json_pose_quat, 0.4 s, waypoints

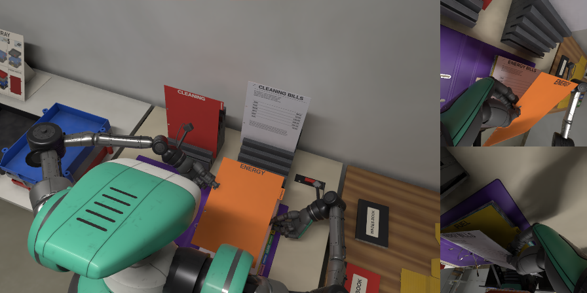R 405 -257 71, -40 91 -5, -17 -13 -98, 0, tips 15 41 124, 25 50 125, 9 52 125, -10 42 57, -21 37 55. L 404 -50 195, -38 -92 -8, -44 10 89, 0, tips 16 -42 124, 23 -53 125, 4 -51 124, -10 -40 62, -20 -37 56. Base. Camera -153 -252 1137, 59 20 -78, 35 -94 2
{"right": {"position": [0.405, -0.257, 0.071], "rotation": [0.654, -0.722, -0.074, 0.212], "gripper": 0.000, "thumb": [0.015, 0.041, 0.124], "index": [0.025, 0.050, 0.125], "middle": [0.009, 0.052, 0.125], "ring": [-0.010, 0.042, 0.057], "little": [-0.021, 0.037, 0.055]}, "left": {"position": [0.404, -0.050, 0.195], "rotation": [0.676, 0.671, -0.304, 0.026], "gripper": 0.000, "thumb": [0.016, -0.042, 0.124], "index": [0.023, -0.053, 0.125], "middle": [0.004, -0.051, 0.124], "ring": [-0.010, -0.040, 0.062], "little": [-0.020, -0.037, 0.056]}, "base": [0.000, 0.000, 0.000]}

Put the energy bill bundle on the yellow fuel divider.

{"right": {"position": [0.404, -0.257, 0.067], "rotation": [0.610, -0.768, -0.079, 0.178], "thumb": [0.015, 0.039, 0.124], "index": [0.025, 0.051, 0.125], "middle": [0.009, 0.053, 0.125], "ring": [-0.011, 0.042, 0.056], "little": [-0.021, 0.038, 0.056]}, "left": {"position": [0.404, -0.050, 0.194], "rotation": [0.677, 0.670, -0.303, 0.026], "thumb": [0.019, -0.071, 0.108], "index": [0.021, -0.040, 0.118], "middle": [0.005, -0.038, 0.117], "ring": [-0.010, -0.040, 0.061], "little": [-0.019, -0.037, 0.056]}}
